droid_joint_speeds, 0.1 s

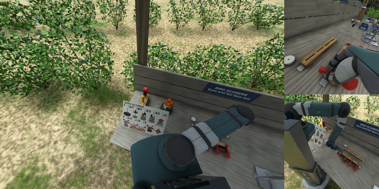R joints 75 81 121 -66 44, 194 -380 89, 47 -14 -87, -33 -94 -2, 7, tips 14 35 124, 21 57 126, 4 58 125. Torso joints 907. Base. Camera 13 159 1051, 59 -10 -80, -17 -98 0

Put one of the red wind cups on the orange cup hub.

[-0.52, -0.36, 0.39, -0.03, 0.01, 1.00, 0.000, 0.000, 0.000, 0.000, 0.000, 0.000, 0.000, 0.000, 0.000, 0.000, 0.000, 0.000, 0.00]
